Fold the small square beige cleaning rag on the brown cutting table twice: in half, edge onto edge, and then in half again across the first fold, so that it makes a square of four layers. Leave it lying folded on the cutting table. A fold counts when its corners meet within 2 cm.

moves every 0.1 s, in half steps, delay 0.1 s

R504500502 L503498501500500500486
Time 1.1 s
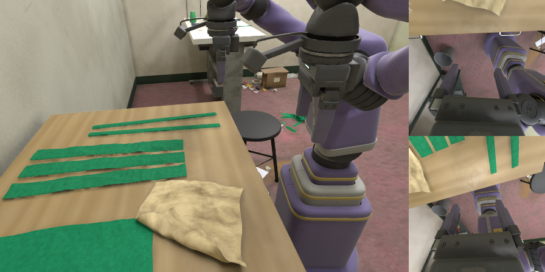C532 R510555406500600500504500600068e537518455 L539550334500600501503499600068e595514332

L483516503497514502500
L452544505491536505476
L430562504488550507500
L426566504486554508486
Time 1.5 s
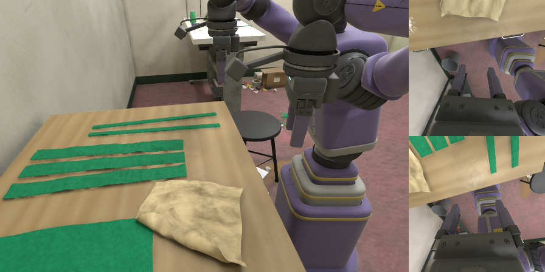C532 R510555406500600500504500600068e537518454 L530558334497600496525505597040e587516329

L429566505487554510500
R504498502 L429566505487554510486
L428566503487554510500
L428566503487554510486
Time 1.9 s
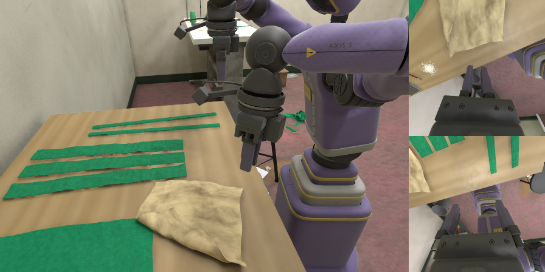C532 R510555406500600500504500600068e537518454 L512575335487598489564517574007e574521327

L426566504487554510500
L428564503487552510500
L447546506491540508500
L479520503
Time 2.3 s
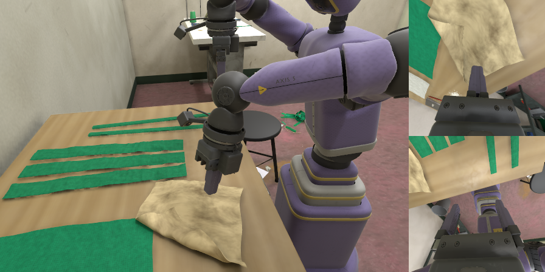C532 R510555406500600500504500600068e537518455 L499586335479597487583525550000e562524329

L498502501499504503500
hold
hold
L502498503
L501504502
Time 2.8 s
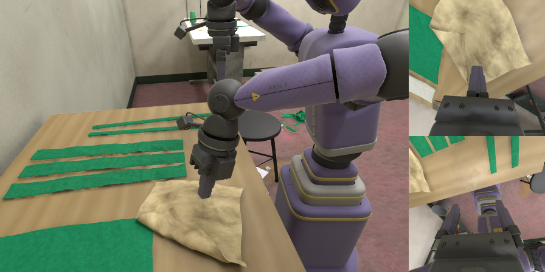C532 R510555406500600500504500600068e537518455 L498587335478597487584526548000e562524329

L493524497
L489544493
L489544493
L490534492
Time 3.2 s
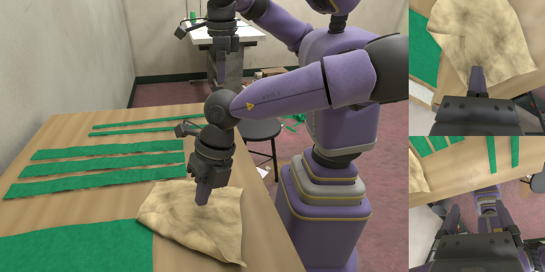C532 R510555406500600500504500600068e537518454 L496594334478597487584526549000e558527330

L488518491
L484506489499500503500
L479500484498500504500
L473496479497500507500
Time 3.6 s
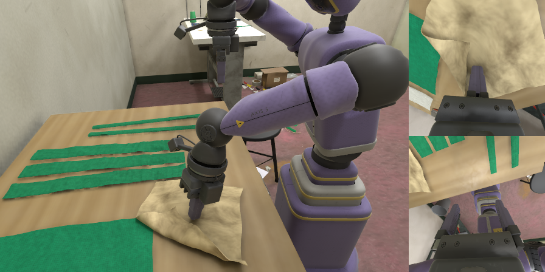C532 R510555406500600500504500600068e537518455 L492598331477596487583527549000e554529331

L466496474495500508500
L461496470494500510500
L458496469493500511500
L457496467493500511500
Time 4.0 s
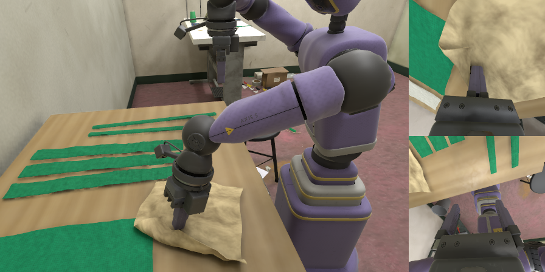C532 R510555406500600500504500600068e537518455 L484597325471594484582533547000e550532333

L457496467494500513500
L458496469494500513500
L462494471493500511500
L466494474494500510500
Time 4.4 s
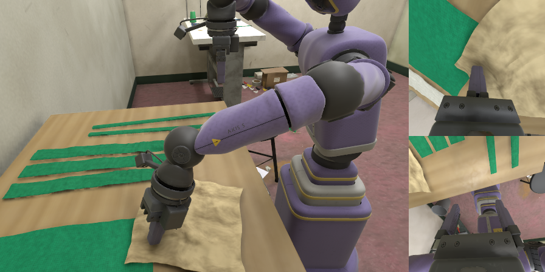C532 R510555406500600500504500600068e537518455 L474597317464591480579542546000e544537336

L472494477496500509500
L481494483495500508500
L490492492496500505500
L496482498498500504500
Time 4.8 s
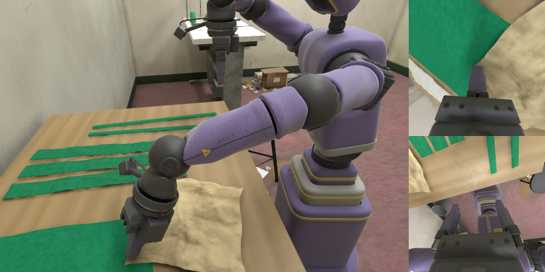C532 R510555406500600500504500600068e537518455 L467597312459588477576547544000e540541339

L503460501
L505444504
L507460503
hold
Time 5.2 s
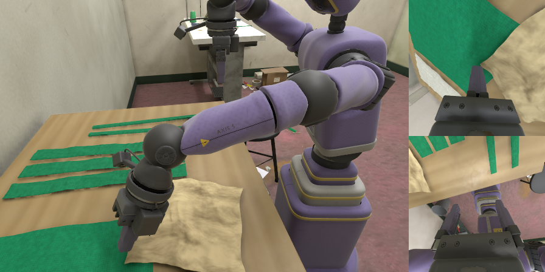C532 R510555406500600500504500600068e537518455 L466588312457587476576549544000e541538339

hold
L505498504
hold
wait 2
L513498511501504497512
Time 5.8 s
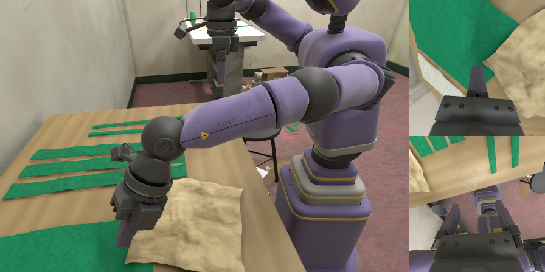C532 R510555406500600500504500600068e537518455 L466588312458587476576548544000e540538339

L550496540502520485500
L587496572505538469524
L607496586507548461500
L608496587509550460518e542474480
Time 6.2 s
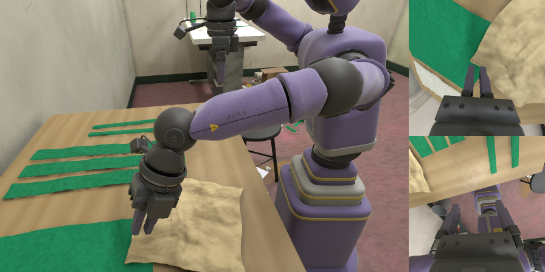C532 R510555406500600500504500600068e537518455 L478588322468594486589535529023e551531333

L600498583507546461500e526482489
L588498574506540466512
L572498559506532471500
L557498545505526476508
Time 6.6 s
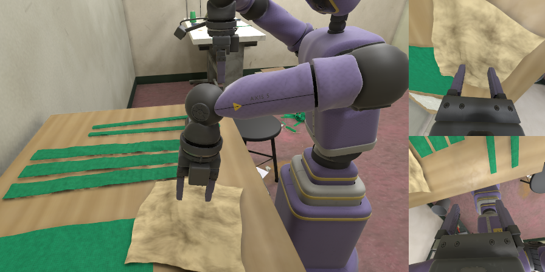C532 R510555406500600500504500600068e537518454 L497588338490599497599510499047e557528330

L539500530502518485500
L523506519502510492500
L512520509502504496500
L507540503
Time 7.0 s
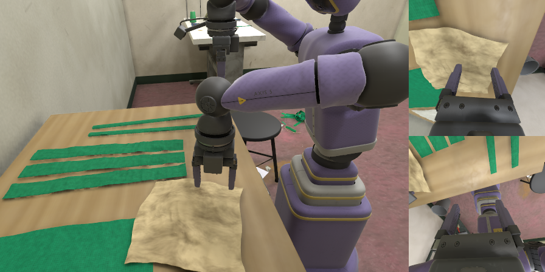C532 R510555406500600500504500600068e537518454 L504589344499600499599501487055e557528329

L504544502
L504534502
L504522502
R504498502500500500493 L503514501
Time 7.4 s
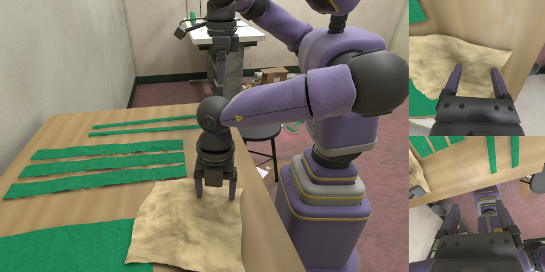C532 R510555406500600500504500600068e537518455 L504598344500600500599500487055e556531329

R505504501497508499500 L508508509500496500500
R511510498496518498486 L513502522500488500500
R514518496494528494500 L517500536500482500500
R518522494493536492497 L521500543500478500500
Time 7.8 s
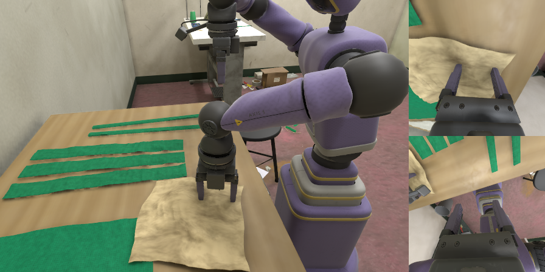C532 R511556405501600499513501599054e536519456 L506599347500600500600500493055e555530330

R518524492491540493500 L522502550500476500500
R518524492491540493497 L524502553501474502500
R518522494493538492500 L522502545500478500500
R518522494493536492497 L516502530500486500500
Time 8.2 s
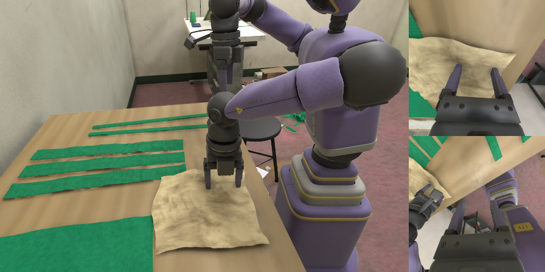C532 R515562403505600492542505591048e535520459 L510599357500600500599500511055e554527332

R517522493492532495500 L510492517501492502500
R517520493494528494497 L505480509
R518518494494526494500 L504464502500498500497
R517520493495524496500 L504450502500500500494
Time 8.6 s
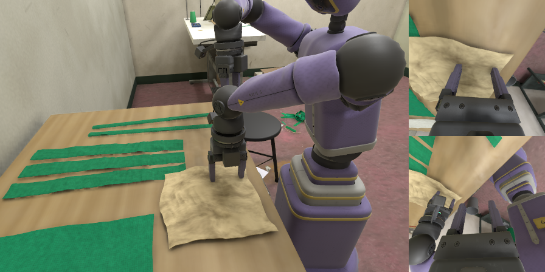C532 R518567401508599486562507578042e535521461 L511596360500600500599500516055e555525332

R515522477495528496500e499502487 L510454489
R513526455491536493496 L521470469500500500495
R513528427490544492500 L536480444
R510532408490550492500 L547484423498498501495
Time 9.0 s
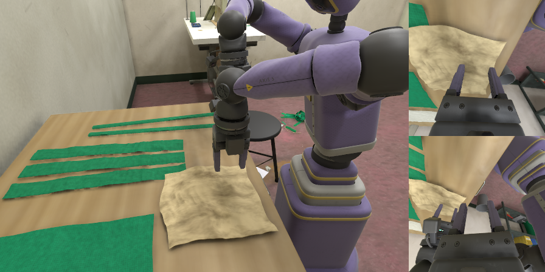C532 R520573391507597478582506556038e535522455 L515588353499600500599501516044e564527327

R510530411490546492500 L547488423
R509526425491538493500 L541492436498500501500
R505524439492532495500 L535494449497502502500e526634478
R505526446493526497496 L532496456498500501495e507642496
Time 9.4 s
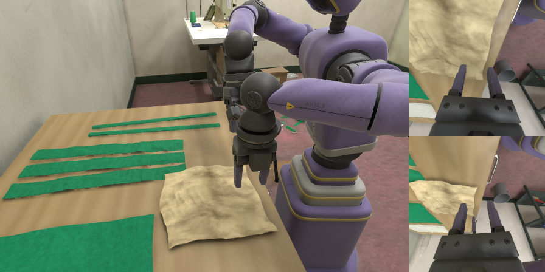C532 R522579375505596472595504531038e535526441 L522586340498600500599502516039e576549319

R504534451493522497500 L531498458e510592506
R503542466495516499500 L528510469e516540504
R504548486 L515534486e515520502
R503542501 L506540499e514510501
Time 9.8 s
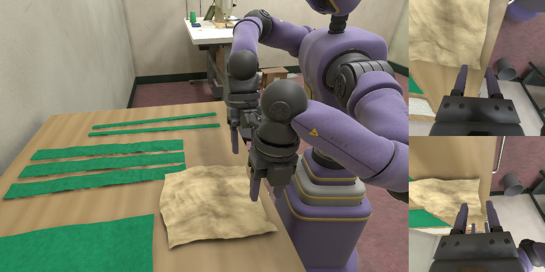C532 R522589365503595468599503517034e536532434 L527589332497600500599503517034e579564320

R502520503 L504520500
hold
R504498502 L503498501
hold
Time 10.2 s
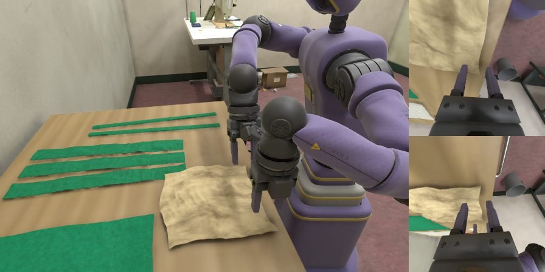C532 R522592365503594467598503517034e536533434 L527592332498600500599502517034e580565320

hold
L504498502
hold
R503498505
hold
R503498505
hold
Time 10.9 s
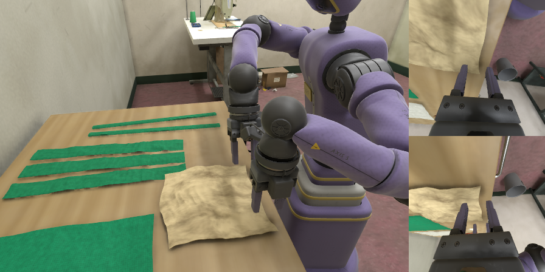C532 R522592366503595467598503517034e536533434 L527592332498600500599502517034e580565320

R504498502
L503500501
R503512498500502500500 L502514496
R503526493499502498500 L504530491498502501500e509498499
R504528495 L503532493e511496498
R504524500 L503526498e506496499
